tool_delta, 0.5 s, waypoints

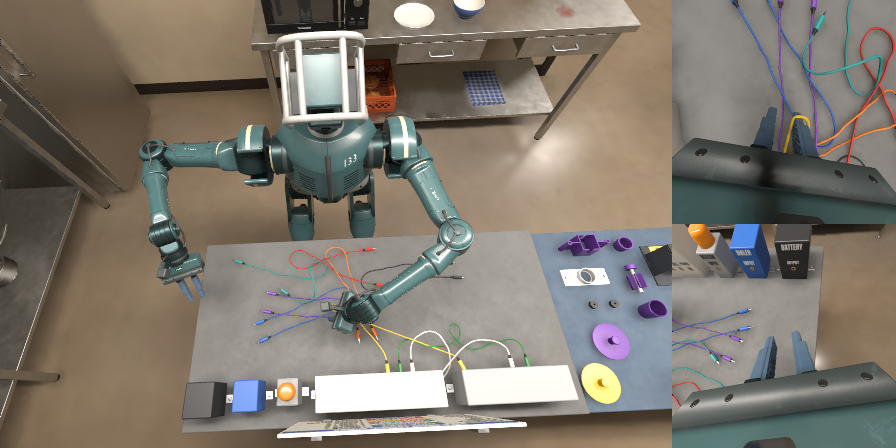R -435 982 265, 22 77 -60, -94 0 -35, 23. L -32 1083 228, -43 89 12, 30 1 95, 22. Base. Camera 1159, -2 89 45, 100 2 0

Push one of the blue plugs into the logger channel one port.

R499501500500500500500 L509502503500502499501
